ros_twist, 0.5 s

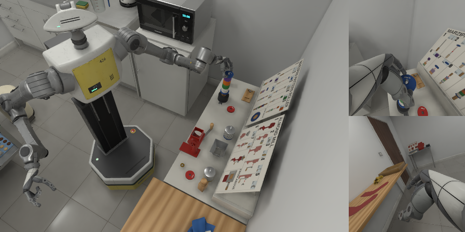R 308 -528 946, 85 17 -49, 24 -97 7, 48, tips 11 7 134, 16 95 136, 7 47 80, -11 44 71. L 486 644 1041, 60 9 -79, 20 -98 4, 31, tips 14 -18 124, 17 -81 124, 7 -49 67, -11 -47 60. Base. Camera 983 -332 2064, -41 41 -81, 71 70 -1

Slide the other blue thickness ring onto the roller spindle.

right_twist: {linear: {x: 0.000, y: 0.000, z: 0.000}, angular: {x: 0.00, y: 0.00, z: 0.00}}
right_gripper: {position: 0.048}
right_thumb: {thumb_x: 0.000, thumb_y: 0.000, thumb_z: 0.000}
right_index: {index_x: 0.000, index_y: 0.000, index_z: 0.000}
right_middle: {middle_x: 0.000, middle_y: 0.000, middle_z: 0.000}
right_ring: {ring_x: 0.000, ring_y: 0.000, ring_z: 0.000}
left_twist: {linear: {x: -0.001, y: -0.001, z: 0.001}, angular: {x: 0.00, y: 0.00, z: 0.00}}
left_gripper: {position: 0.069}
left_thumb: {thumb_x: -0.017, thumb_y: 0.092, thumb_z: 0.026}
left_index: {index_x: -0.005, index_y: -0.098, index_z: 0.032}
left_middle: {middle_x: 0.000, middle_y: 0.000, middle_z: 0.019}
left_ring: {ring_x: 0.000, ring_y: 0.007, ring_z: 0.021}
cmd_vel: {linear: {x: 0.000, y: 0.000}, angular: {z: 0.000}}
